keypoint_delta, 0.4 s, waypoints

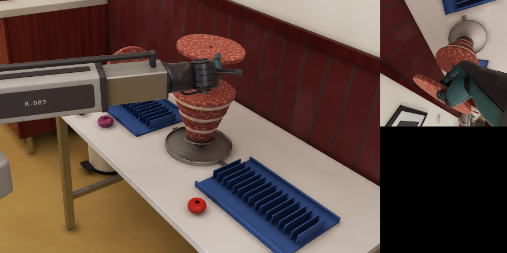R 122 521 1257, 20 -29 94, 0 96 29, 9, tips 14 34 123, 22 58 122, 3 58 122, -13 58 119, -27 64 107. Base. Camera 886, 4 52 86, 100 -7 0

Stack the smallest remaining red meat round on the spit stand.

R492521496499505502499489498t504536479i499487495m501488495r501496498l500498500 B500501500
